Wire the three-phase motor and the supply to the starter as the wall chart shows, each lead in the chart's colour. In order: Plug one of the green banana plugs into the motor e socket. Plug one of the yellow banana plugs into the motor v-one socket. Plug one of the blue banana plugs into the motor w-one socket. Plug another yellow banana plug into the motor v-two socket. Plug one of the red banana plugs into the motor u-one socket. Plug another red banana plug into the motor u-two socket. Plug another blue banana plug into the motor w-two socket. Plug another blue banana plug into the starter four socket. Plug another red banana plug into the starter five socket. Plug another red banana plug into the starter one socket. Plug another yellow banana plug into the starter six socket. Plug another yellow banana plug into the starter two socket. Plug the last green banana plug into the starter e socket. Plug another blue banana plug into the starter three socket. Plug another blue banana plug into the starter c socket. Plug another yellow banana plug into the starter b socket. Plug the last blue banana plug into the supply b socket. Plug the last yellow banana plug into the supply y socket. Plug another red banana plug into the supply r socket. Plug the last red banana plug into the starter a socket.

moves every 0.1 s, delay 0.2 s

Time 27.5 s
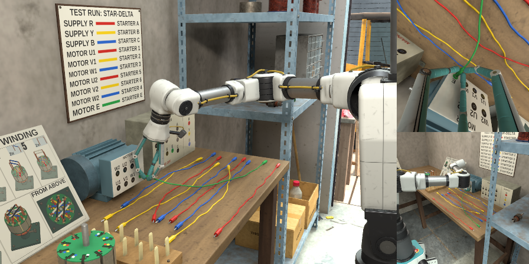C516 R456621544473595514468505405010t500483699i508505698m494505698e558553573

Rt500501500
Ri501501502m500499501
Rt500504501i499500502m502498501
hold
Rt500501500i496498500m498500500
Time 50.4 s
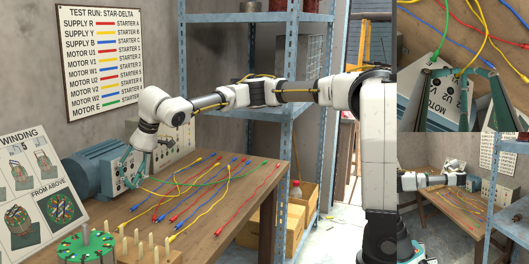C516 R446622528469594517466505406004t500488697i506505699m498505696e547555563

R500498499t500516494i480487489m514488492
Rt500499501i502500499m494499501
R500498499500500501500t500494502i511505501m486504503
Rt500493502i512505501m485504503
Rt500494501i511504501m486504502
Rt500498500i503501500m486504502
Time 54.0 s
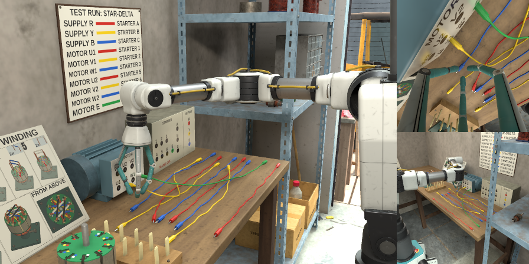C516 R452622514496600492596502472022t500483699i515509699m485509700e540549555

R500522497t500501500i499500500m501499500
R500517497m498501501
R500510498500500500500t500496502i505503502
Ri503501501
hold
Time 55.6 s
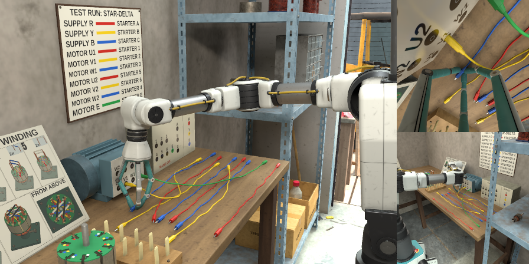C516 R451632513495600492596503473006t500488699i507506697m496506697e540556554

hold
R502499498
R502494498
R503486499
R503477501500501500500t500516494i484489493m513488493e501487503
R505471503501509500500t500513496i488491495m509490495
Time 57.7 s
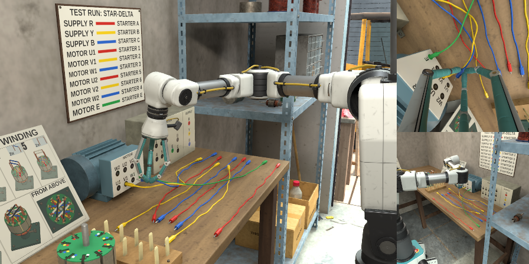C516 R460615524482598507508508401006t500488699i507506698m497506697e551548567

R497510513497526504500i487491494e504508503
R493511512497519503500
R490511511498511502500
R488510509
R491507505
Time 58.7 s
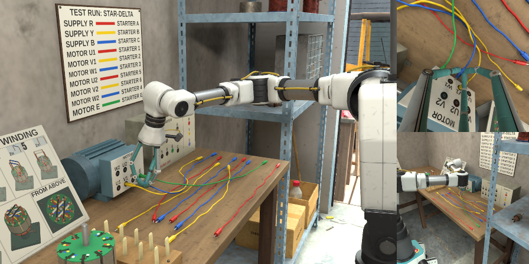C516 R455622532479597510467503406006t500488699i507506698m497506697e552553568

R500499499
R500499500500501500500
R497500503499503499500
R494500506499504499500
R493500506
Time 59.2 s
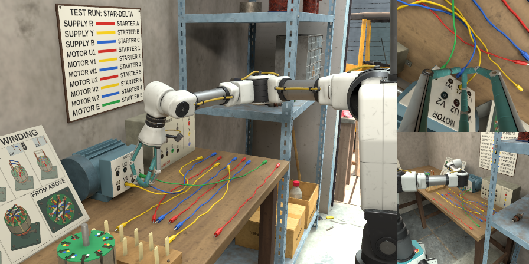C516 R455622532479597511467503406006t500488699i507506698m497506697e552553568

R494499504500502500500
R495498502
R496497501
R496496501
R496495501
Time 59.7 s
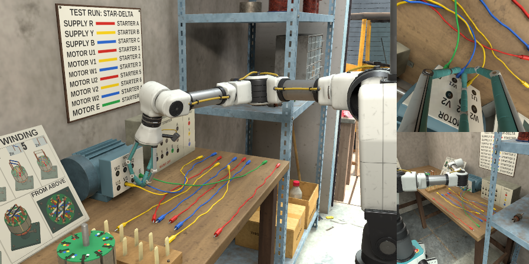C516 R453622535480597511463503407006t500488699i507506698m497506697e550553567

R495494502i486490494m512489494
R495495502t500516494i483489492m514487492
R496496502t500518493i481487490m515486491
R497497502t500519493i479487490m515486491
hold
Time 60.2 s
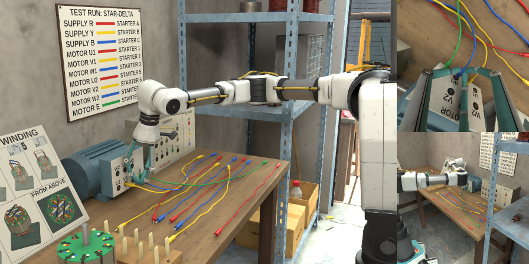C516 R451621535480597511463503407006t500488699i508506698m499506697e549553566

hold
hold
R499497500t500514495i485491493m510490494
R500498499t500504499i496497499m503497499
R502499499501500503500t500499500i501500500m499500500
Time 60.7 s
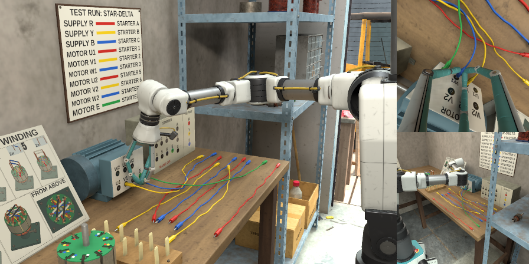C516 R451621535480597511464503407006t500488699i508506698m499506697e549553566

R503500498503499506500t500499500i501501500m499501500
R505502497505498508500t500499500i501501500m498501500
R505502496506498508500t500498500i502501500m498501500
R504502497504498506500t500496500i503501500m497501500
hold
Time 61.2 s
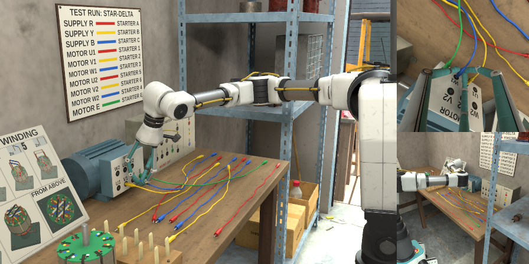C516 R451621535473595515465504407011t500485700i510507699m497507698e552554568

R501499498t500500499m497501500
Rt500504500i500499501m496497502
Rt500505500i498498501m498496502
hold
Rt500500499i496497500m498499500
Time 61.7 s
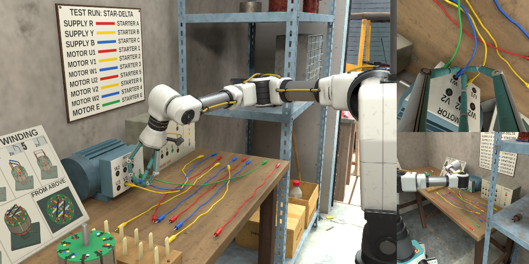C516 R452622535469594516466505406015t500484699i513508699m492507699e554555570

Rt500499500i496497500
Ri495497500
Rt500504499i495497498m506496498
Rt500515494i483490491m519489492
Rt500525490i472483484m529483485
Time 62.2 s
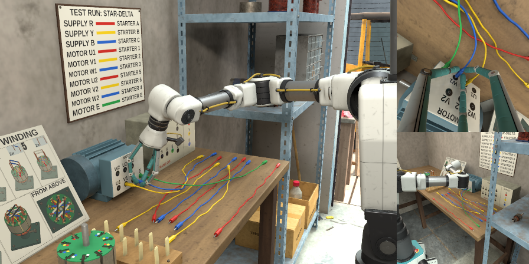C516 R452622535469594516466505406012t500484700i508505700m490506699e554555570

Rt500527488i470481482m528481484
Rt500518493i480486489m517485491
Rt500517494i481486490m516485492
Rm516485491
hold
hold
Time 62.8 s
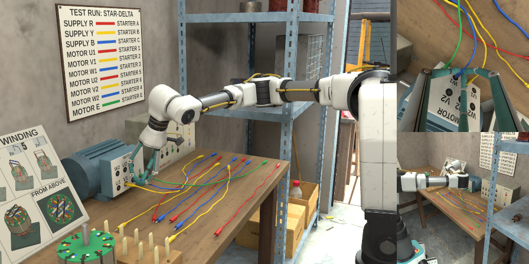C516 R452622535469594516466505406005t500487698i505504698m496505698e554555570

R499498499t500522491i476482486m522481487
R497498500t500523491i474481485m523480486
R495497500t500524491
R494497501t500527488i469479481m526478483
R493497502t500531486i465476477m530475480
R492498503t500534484i462474474m533473477
R491497504
R491497504t500533485m531473478e497496498
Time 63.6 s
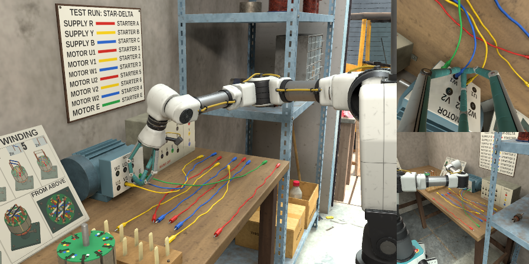C516 R451621535469594516466505406004t500487698i506504698m497504697e553555569

Ri462475475
hold
R495498502
hold
hold
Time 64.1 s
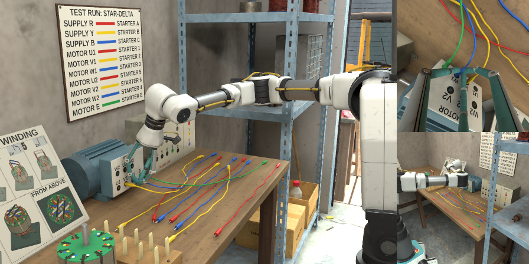C516 R450621536470594516466505406004t500486698i506503698m498504697e552554568

R498498501t500518494i480486490m516485491
R500499499t500501500i500500501m500500501
Rt500499500i501500500m499500500
R500499499t500499500i501500500m499500500
Rt500499499i501500499m499500499
Rt500498499i501501499m498501499
Rt500497499i502501499m497501499
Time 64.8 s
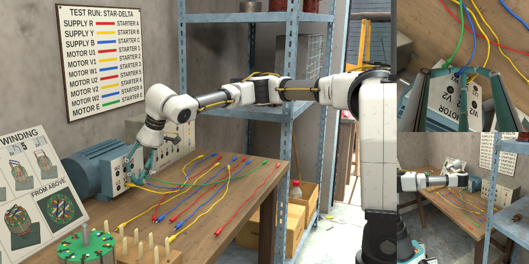C516 R450621536469594516466505406009t500484698i508505699m497505698e552554568

R502497498t500498500i502501500m497501500
R505489494t500498502i507504501m491503502
R509479489500499500500m490504502
R510471479502491497500t500500501m492503502
R510468471503482494500m496501501
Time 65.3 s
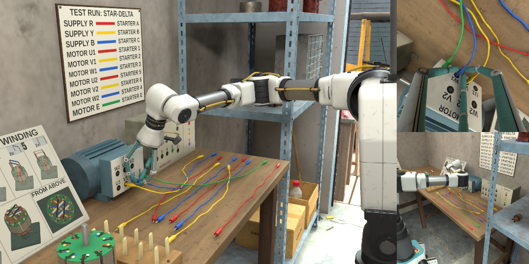C516 R450621535469594516466505406017t500480698i512507699m492507697e553554569

R505471464504473490500
R502476462504467489500i501500500
R498481462503465489500m499500500
R496486463502464489500
R495489463501463490500e480488478
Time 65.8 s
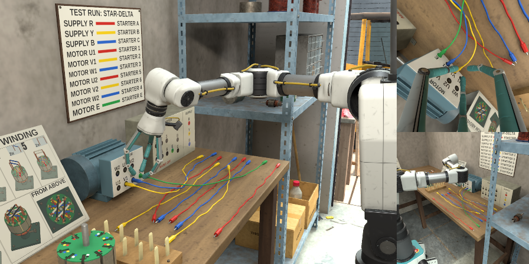C516 R454609524473596512493511401026t500480699i516510699m484510699e549546566

R494494463500463490500e480491476
R493497463500463492500e481494476
R492500464499463492500
R492504464498462494500
R492507465498462494500
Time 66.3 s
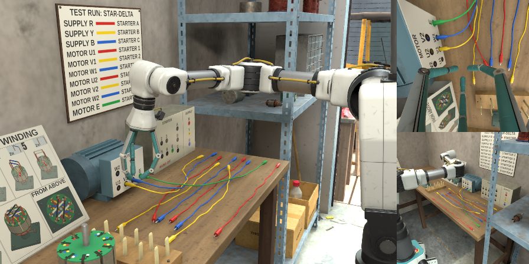C516 R452605507484599502547510413026t500480699i517510699m483510699e540541556

R493513466498463496500
R493516468498466497500
R494521473499472499500
R496524480499480500500
R497525487500489501500e495512491
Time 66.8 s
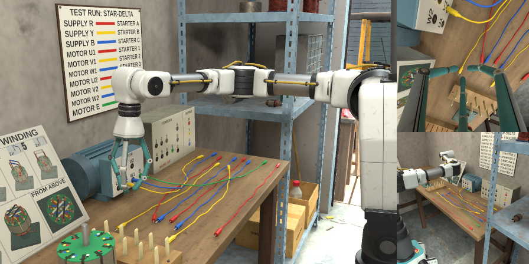C516 R449610492494600494587502451026t500480699i517510699m483510699e533544544

R499525492
R500517495
hold
R500501498
R501499499500500500500
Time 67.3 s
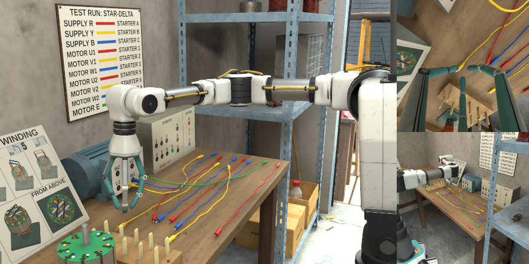C516 R448620486495600492594502467026t500480699i517510699m483510699e531549540

hold
hold
R500508498500499500500t500502500i498499500m502499500
R499518497500498500500t500504500i496498500m504498500
R498526496
R498527496i497499499m503499499
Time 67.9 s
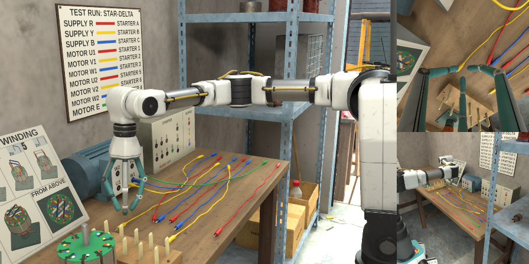C516 R448621486495600492595502468026t500481699i517509699m483510699e531549540

R499522497t500508498i490494497m510494497
R500517498t500501500i497499500m502498500
R500509498t500507498i491495497m509494497
R501506498t500497501i506502502m494502502
Rt500497501i508502502m493503502
